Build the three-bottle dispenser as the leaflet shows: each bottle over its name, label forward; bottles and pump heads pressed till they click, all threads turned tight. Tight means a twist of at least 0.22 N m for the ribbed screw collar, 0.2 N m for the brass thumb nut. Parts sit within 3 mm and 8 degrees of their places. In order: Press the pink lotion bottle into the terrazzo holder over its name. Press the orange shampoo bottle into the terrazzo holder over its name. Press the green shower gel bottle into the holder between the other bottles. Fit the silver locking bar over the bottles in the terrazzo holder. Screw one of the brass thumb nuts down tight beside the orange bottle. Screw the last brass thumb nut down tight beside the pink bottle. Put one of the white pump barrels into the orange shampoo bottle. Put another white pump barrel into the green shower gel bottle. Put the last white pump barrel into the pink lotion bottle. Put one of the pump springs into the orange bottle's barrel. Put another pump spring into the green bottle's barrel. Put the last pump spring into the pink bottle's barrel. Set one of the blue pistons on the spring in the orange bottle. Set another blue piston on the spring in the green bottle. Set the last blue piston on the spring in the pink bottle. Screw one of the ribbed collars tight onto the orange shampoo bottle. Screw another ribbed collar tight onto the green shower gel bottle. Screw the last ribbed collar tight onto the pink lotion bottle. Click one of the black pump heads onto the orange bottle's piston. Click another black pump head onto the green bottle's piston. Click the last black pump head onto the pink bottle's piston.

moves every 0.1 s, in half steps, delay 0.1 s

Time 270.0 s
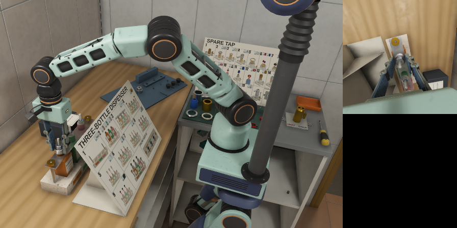C535 R420680451499600500403499523035e502579446

hold
R503500501499506498500
R503500501499534498500
R503500501499566498500
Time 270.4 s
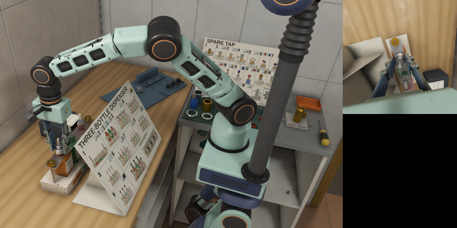C535 R420680451499600500404499527035e502579446

R503500501499580498500
R502500499500584500500
R503500501502584499500
R502500499500582500500
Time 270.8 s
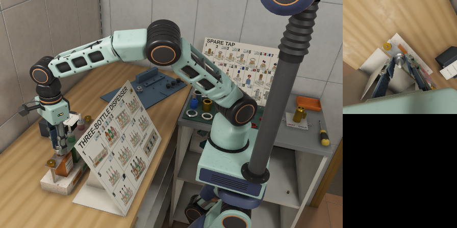C535 R420680451500600501439499579035e502581441

R501500497500554500500
hold
hold
hold
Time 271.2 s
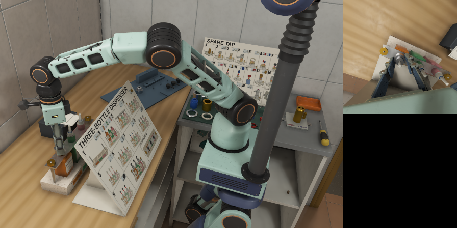C535 R420680451500600501459499591034e502582440

R500502500500544500500
R500502500500580500500
R497502499500560500500
hold
